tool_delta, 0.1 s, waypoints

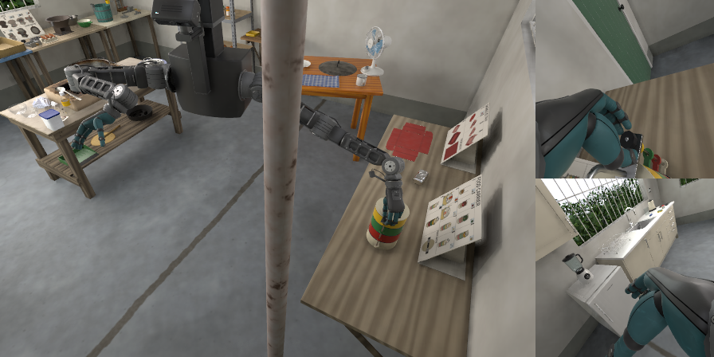R -662 661 943, -4 55 -83, -98 12 13, 96, tips 15 -12 123, 21 106 124, 4 106 125, -13 107 122. L 489 987 864, 0 100 0, -6 0 100, 32, tips 16 -23 124, 24 -70 125, 6 -70 125, -10 -40 64. Base. Camera 1219, 0 66 75, 100 1 0

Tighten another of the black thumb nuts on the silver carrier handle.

R500500500 L502500501500500440501t500501500i500500500m500500500r500500502 B500500500
